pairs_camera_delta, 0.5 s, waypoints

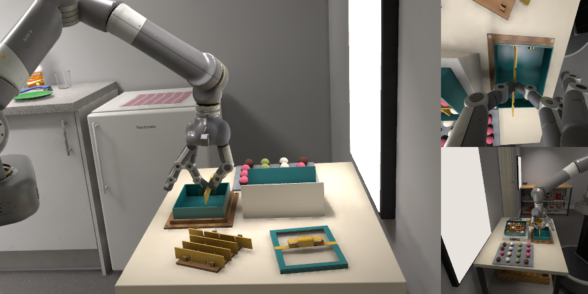R -31 89 1258, 1 96 29, -99 -2 11, 0, tips 0 -12 175, 30 100 175, 0 9 178, -30 100 175. Base. Camera 515, -9 -96 -28

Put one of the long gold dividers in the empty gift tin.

position x=+2 y=+9 z=+2 rotation rx=+0.6 ry=-0.5 rz=+1.6 grip=+1 thumb thumb_x=+0 thumb_y=+5 thumb_z=-2 index index_x=+0 index_y=+0 index_z=+0 middle middle_x=+0 middle_y=-8 middle_z=-4 ring ring_x=+0 ring_y=+0 ring_z=+0 | base forward=+0 left=+0 turn_left=+0.0
